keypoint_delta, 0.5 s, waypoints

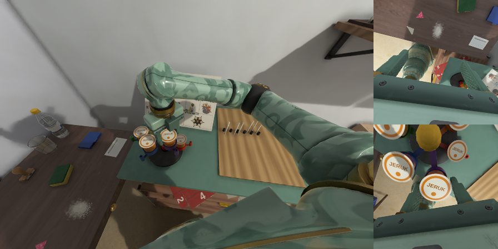R -65 361 267, 0 100 0, 75 0 66, 60. L -472 230 72, 0 100 0, 11 0 99, 110. Base. Camera 577, 0 75 67, 100 0 0

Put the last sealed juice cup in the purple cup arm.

R501500499490501492509501509 L500500500500500500500500500 B500500500
